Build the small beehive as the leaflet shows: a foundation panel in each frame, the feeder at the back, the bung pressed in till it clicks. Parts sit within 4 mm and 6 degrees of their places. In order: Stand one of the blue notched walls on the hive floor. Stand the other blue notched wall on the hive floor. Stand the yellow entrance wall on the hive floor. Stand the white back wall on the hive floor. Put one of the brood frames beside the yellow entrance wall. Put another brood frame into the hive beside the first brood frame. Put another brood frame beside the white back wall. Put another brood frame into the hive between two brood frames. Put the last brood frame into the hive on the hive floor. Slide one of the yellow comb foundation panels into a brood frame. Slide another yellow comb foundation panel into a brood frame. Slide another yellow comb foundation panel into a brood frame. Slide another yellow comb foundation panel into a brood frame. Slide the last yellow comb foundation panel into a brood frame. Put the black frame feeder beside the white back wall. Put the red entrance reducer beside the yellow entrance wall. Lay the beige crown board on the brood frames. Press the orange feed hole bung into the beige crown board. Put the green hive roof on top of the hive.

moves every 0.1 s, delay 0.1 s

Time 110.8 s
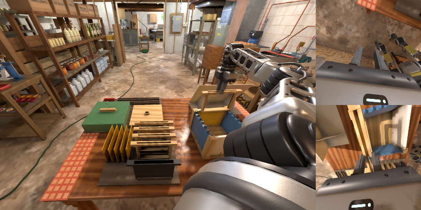C535 R589583395500600500512500401021e590537324 L402584258500600500599500512034e387530188 E454536

hold
hold
R499510501
R499522501
R500532500
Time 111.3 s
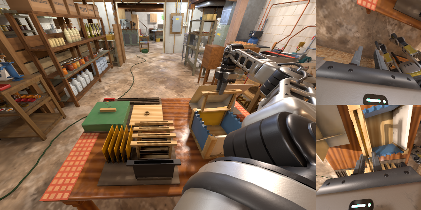C535 R589585395500600500512500401021e591538324 L402584258500600500599500512034e387530188 E454536

R500539500
R500542500
R500542500
R501537500
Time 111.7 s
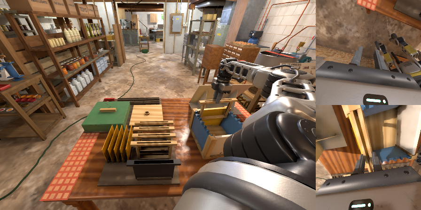C535 R589601395500600500512500401021e590538324 L402584258500600500599500512034e387530188 E454536

R501531500
R500523500
R500517500
R500513501
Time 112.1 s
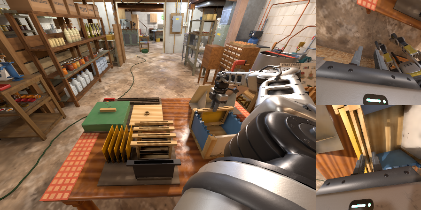C535 R589616395500600500512500401021e587538327 L402584258500600500599500512034e387530188 E454536

R500512500
R500510500
R500508500
R500504500
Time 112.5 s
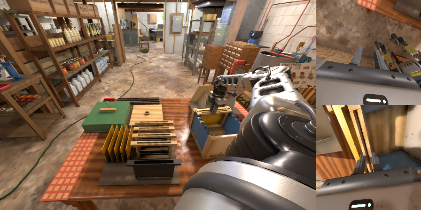C535 R589621395500600500512500401021e584538329 L402584258500600500599500512034e387530188 E454536

hold
hold
R500501500500500500510
R500501500500500500506
